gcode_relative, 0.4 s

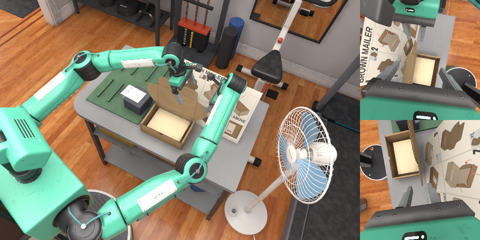R 776 -193 236, -10 34 -94, 96 28 0, 40. L 708 -102 316, 19 -29 -94, -95 -28 -11, 109. Base. Camera 107 -532 1192, 45 33 -83, 68 -73 7

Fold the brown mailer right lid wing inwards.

T1 G91 G1 X0.9 Y2.6 Z-1.2
T2 G91 G1 X1.2 Y1.3 Z-1.0
